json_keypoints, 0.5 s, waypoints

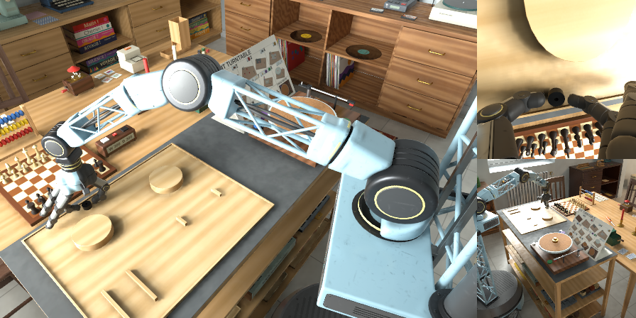R 956 59 837, 4 5 -100, 56 83 6, 38, tips 0 -31 158, 30 122 160, 0 30 160, -30 125 157. Base. Camera 215 576 1709, 26 -70 -67, -94 -33 -1
{"arm": {"points": [951.6, 52.3, 957.1, 939.7, 35.0, 835.5, 972.0, 82.6, 839.2], "thumb": [0.0, -31.4, 157.6], "index": [30.3, 121.7, 159.5], "middle": [0.0, 29.5, 160.2], "ring": [-30.3, 124.6, 157.1]}, "base": [0.0, 0.0, 0.000]}

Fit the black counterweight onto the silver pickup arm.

{"arm": {"points": [951.4, 52.6, 952.0, 939.7, 35.5, 830.4, 971.7, 82.8, 834.1], "thumb": [0.0, -31.9, 157.8], "index": [30.3, 125.1, 157.1], "middle": [0.0, 29.3, 160.2], "ring": [-30.3, 123.6, 157.5]}}
